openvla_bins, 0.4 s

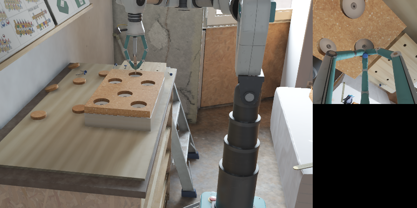R -90 -161 1670, -1 91 42, -1 -42 91, 0, tips 0 -6 197, 6 4 197, -5 4 197. Base. Camera 690, 1 -90 -43

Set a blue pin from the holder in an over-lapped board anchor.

127 139 132 128 128 128 0 128 128 128 128 128 128 128 128 128 128 128 128
